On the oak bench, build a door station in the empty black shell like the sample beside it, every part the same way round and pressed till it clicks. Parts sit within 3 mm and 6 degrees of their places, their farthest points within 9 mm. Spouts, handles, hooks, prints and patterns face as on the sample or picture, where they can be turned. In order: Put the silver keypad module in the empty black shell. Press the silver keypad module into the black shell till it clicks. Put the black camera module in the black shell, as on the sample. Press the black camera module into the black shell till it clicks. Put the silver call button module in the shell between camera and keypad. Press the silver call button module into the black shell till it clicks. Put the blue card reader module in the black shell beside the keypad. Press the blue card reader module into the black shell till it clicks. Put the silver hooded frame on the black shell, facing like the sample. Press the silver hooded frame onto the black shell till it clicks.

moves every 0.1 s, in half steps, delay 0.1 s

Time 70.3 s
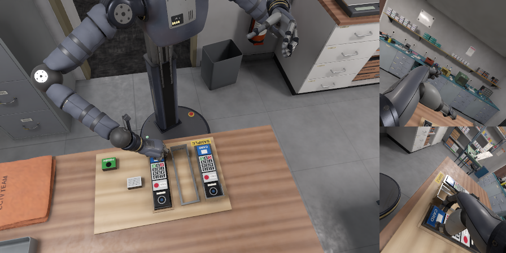C557 R467736369500600500599500517033t515523624i524571625m506571625r490540566l478539559e382654399 L555614398432523430434523572096t515512623i521394624m504394625r487393622l472396602e601670494

R502482502t500482500i500517500m500517500
R510476499506500501500t500475500i500524500m500524500
R524476499519498504500t500479500i500519500m500520500
R538482501529498506500t500488500
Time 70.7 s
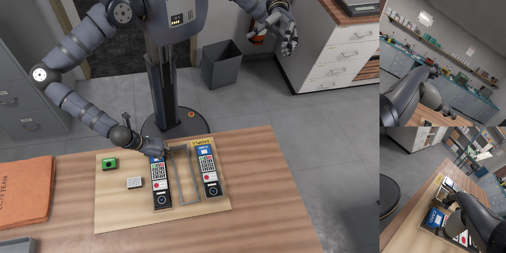C557 R468732369500600503599500517073t515503625i524591626m506591625r490540566l479539559e384655397 L555614398432523430434523572096t515512623i521394624m504394625r487393622l472396602e601670494

R549492501533498506500i500504500m500504500
R553498501537498507500m500501500
R553500503537498507500
R553500503537498507500
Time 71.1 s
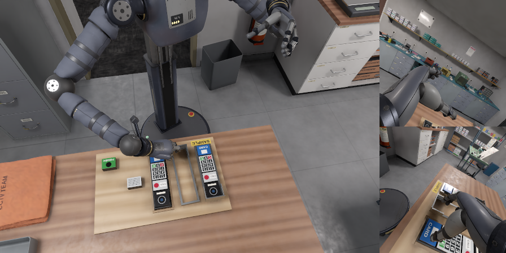C557 R477730370496597525598500519088t515495624i524599625m506598625r490540566l479539559e393663393 L555614398432523430434523572096t515512623i521394624m504394625r487393622l472396602e601670494

R551502503537496507500
R549506503535496507500
R545512502531498508500
R534518501523500507500
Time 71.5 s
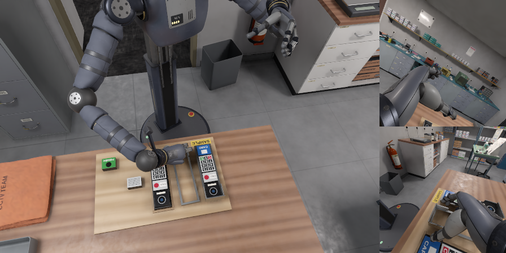C557 R489731372489584553598500521088t515495625i524599626m506599625r490540566l479539559e415672387 L555614398432523430434523572096t515512623i521394624m504394625r487393622l472396602e601670494

R518522502512500502500
R506520503
R500510502500500500500
hold
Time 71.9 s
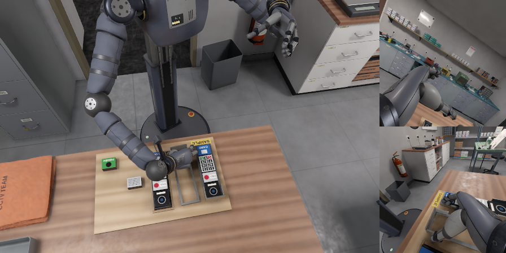C557 R493734373487579560598500521088t515495625i524599626m506599625r490540566l479539559e421674386 L556614398432523430434523572096t515512623i521394624m504394625r487393622l472396602e601670494

hold
hold
hold
hold
R500508500
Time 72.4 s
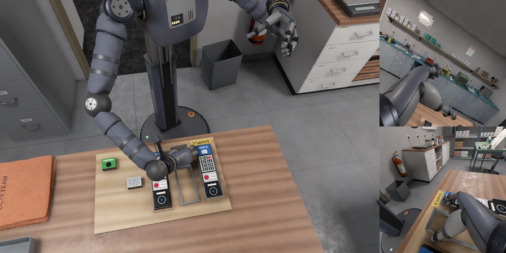C557 R492734373487579560598500521088t515495625i524599626m506599625r490540566l479539559e421674386 L555614398432523430434523572096t515512623i521394624m504394625r487393622l472396602e601670494

R500518498
R500526498
R500528500
R500526502
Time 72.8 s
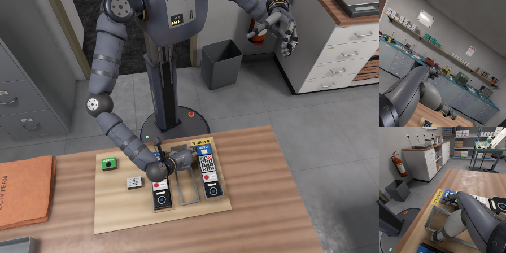C557 R492738372487579560598500521088t515495625i524599626m506599625r490540566l479539559e422675387 L555614398432523430434523572096t515512623i521394624m504394625r487393622l472396602e601670494

R500520500
R500510500
hold
R500500500
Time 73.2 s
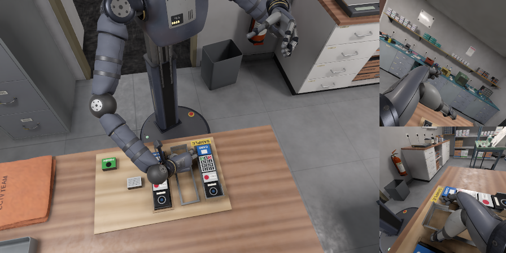C557 R492742372487579560598500521088t515495625i524599626m506599625r490540566l479539559e425676387 L555614398432523430434523572096t515512623i521394624m504394625r487393622l472396602e601670494

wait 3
Rt500504500i500496500m500495500
hold
Rt500504500i500496500m500495500
Rt500504500i500496500m500495500
Rt500504500i500496500m500495500
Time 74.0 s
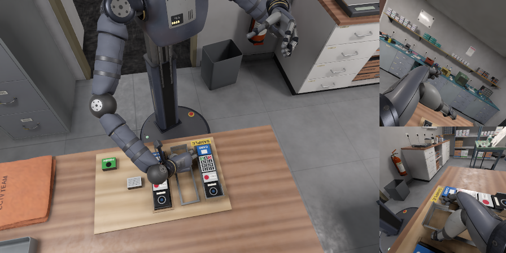C557 R492742372487579560598500521079t515500625i524594626m506593625r490540566l479539559e425676387 L555614398432523430434523572096t515512623i521394624m504394625r487393622l472396602e601670494

Rt500504500i500496500m500495500
Rt500504500i500496500m500495500
Rt500499500i500496500m501500500
Ri500496500
Rt500513500i499495500m500494499r500500499l500500499
Rt501529498i499490500m499487498r500500497l500500497
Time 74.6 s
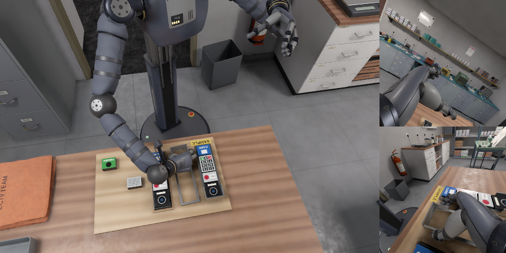C557 R492742372487579560598500521072t515502625i524588625m507589625r490540566l479539559e425676387 L555614398432523430434523572096t515512623i521394624m504394625r487393622l472396602e601670494

Rt502540494i499484499m499482497
R500494500t503538495i499483499r500500497
R500480500498500500500t503538494i499481499m500480497r500500497l501501498
R500462502l501501498
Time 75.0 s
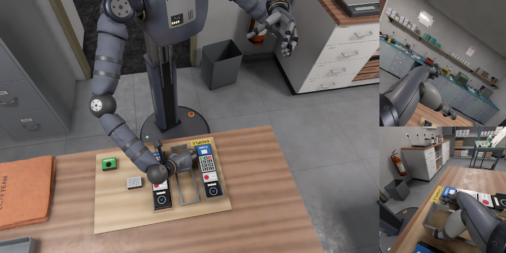C557 R492740372487579560598500521068t515505625i524588625m506588625r490540562l479539556e423676387 L555614398432523430434523572096t515512623i521394624m504394625r487393622l472396602e601670494

R500444502496500499500r500500497l501501498
R500432500494502499500r500500497l500500498
R497428496494506499500
R495444491496514499500m499480496r500501497l500500498
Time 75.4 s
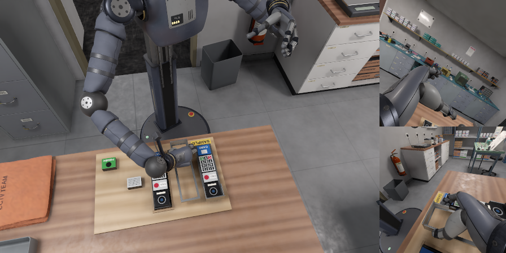C557 R492727372489582557598500519068t515505625i524588625m507588625r491540559l479540553e416671386 L555614398432523430434523572096t515512623i521394624m504394625r487393622l472396602e601670494

R492472485498526500500
R489492481498536502500
R489500479500538502500r499501499l500501499
R489500479500538500500
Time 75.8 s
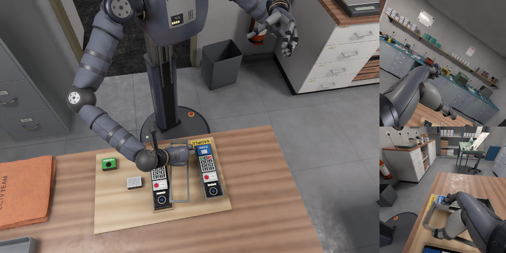C557 R491723369499582557600501500068t515505625i524588625m507588625r491541557l479540552e409668387 L555614398432523430434523572096t515512623i521394624m504394625r487393622l472396602e601670494

R489500481500538500500
R487500482498538502500t502538494r500502499l500501499
R489500481498538502500
R489498481500538500500
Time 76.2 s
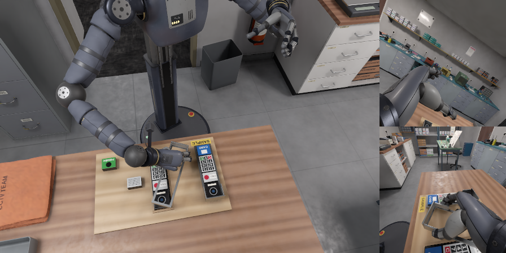C557 R489724364516583554595502468068t515505625i524588625m506588625r490543556l478542551e398665391 L555614398432523430434523572096t515512623i521394624m504394625r487393622l472396602e601670494

R489500481500538500500
R489500481498538502500
R490500483498538502500
R496498486500530500500e480452489
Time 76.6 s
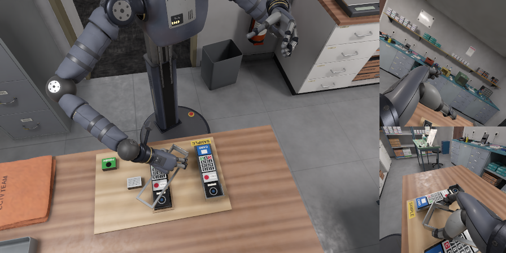C557 R488724360528583548584503446068t515505625i524588625m506588625r490543556l478542551e392662393 L555614398432523430434523572096t515512623i521394624m504394625r487393622l472396602e601670494

R497498492500520500500e492428469
R495498491500516500500e499426466
R493500491500516502500e502438473
R495500493500514502500e511448474
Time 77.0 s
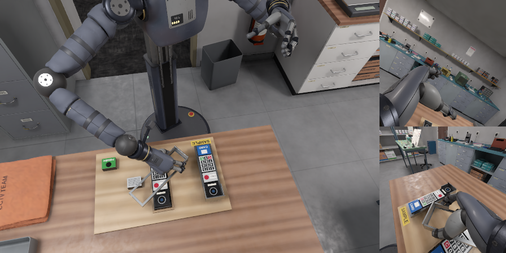C557 R487723357536583543573503432068t515505625i524588625m506588625r490543556l478542551e390646388 L556614398432523430434523572096t515512623i521394624m504394625r487393622l472396602e601670494

R495500495500514502500e513452476
R493502495500516502500
R493502493500520502500
R493502491498520502500
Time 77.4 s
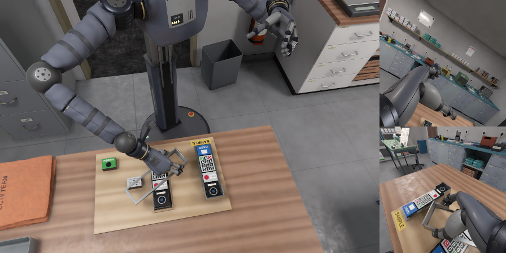C557 R486723356541583538564504423068t515505625i524588625m506588625r490543556l478542551e393636383 L555614398432523430434523572096t515512623i521394624m504394625r487393622l472396602e601670494

R492500487498524502500
R490500487500532502500
R490500483500536502500e524462483
R487502482500538502500
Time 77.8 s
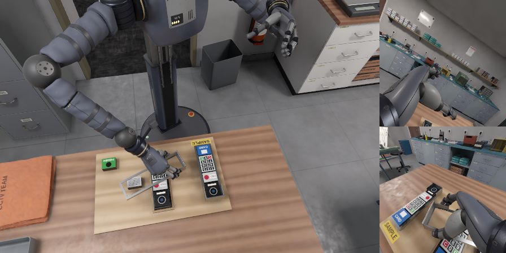C557 R485723352548583528545504411068t515505625i524588625m506588625r490543556l478542551e398626379 L555614398432523430434523572096t515512623i521394624m504394625r487393622l472396602e601670494

R488502484502538502500e511490492
R490500483502538502500e505496495
R492502485500538502500e500506500
R492500485500538502500e500510500
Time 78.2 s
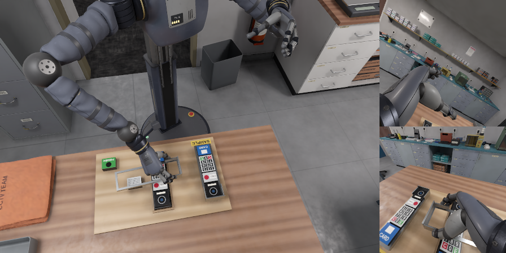C557 R483723348553583514518505402068t515505625i524588625m506588625r490543556l478542551e399625378 L555614398432523430434523572096t515512623i521394624m504394625r487393622l472396602e601670495

R492500485502538502500e496514503
R494498483502536500500e498520502
R492500483500536500500e495528505
R492500483500538502500e500528502
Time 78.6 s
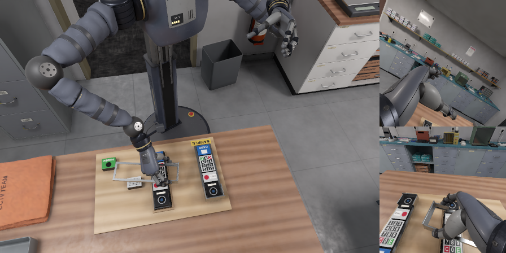C557 R481723343555584499490506401068t515505625i524588625m506588625r490543556l478542551e398630379 L555614398432523430434523572096t515512623i521394624m504394625r487393622l472396602e601670494

R492500485502538502500e502530502
R496498484502538500500e508528499
R494500485500538500500e510530499
R496498482500538500500e512532498
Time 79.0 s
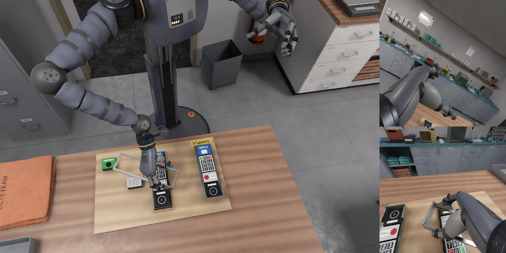C557 R480723339552584485462507408068t515505625i524588625m506588625r490543556l478542551e400636379 L555614398432523430434523572096t515512623i521394624m504394625r487393622l472396602e601670494

R494500483502538500500e514532498
R494500483502538500500e523524493
R496500482500536500500e527520490
R496498482500538500500e525528495
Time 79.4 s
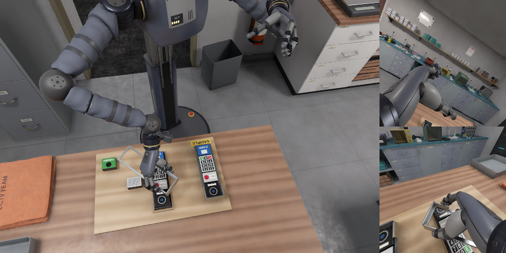C557 R478724335546584471438508422068t515505625i524588625m506588625r490543556l478542551e404641378 L555614398432523430434523572096t515512623i521394624m504394625r487393622l472396602e601670494

R496498484502538500500e522536499
R494498483502538500500e520538501
R494500483500536500500e523542503
R496500482500538500500e525544505
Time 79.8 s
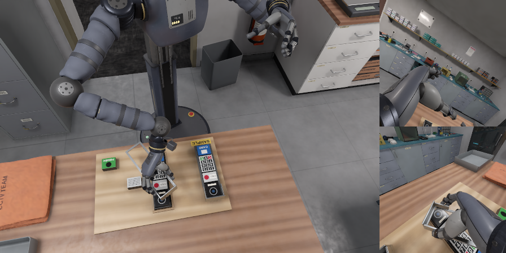C557 R476723331537584460419509442068t515505625i524588625m506588625r490543556l478542551e408650378 L555614398432523430434523572096t515512623i521394624m504394625r487393622l472396602e601670494

R496500482502538500500e529544506
R496500482502538500500e529544508
R495500480500538500500e533538506
R496500482500536500500
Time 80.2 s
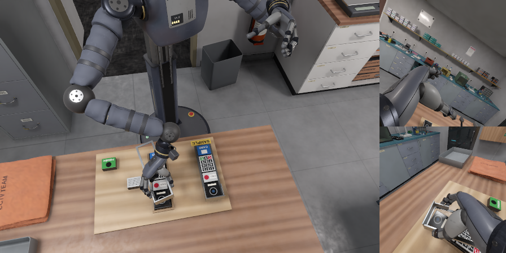C557 R475724326525584452406509468068t515505625i524588625m506588625r490543556l478542551e415659379 L555614398432523430434523572096t515512623i521394624m504394625r487393622l472396602e601670495

R498512486500528500500
R499536490500518500500e525532509
R497548496500508500500e517542518
R498540500e509538519
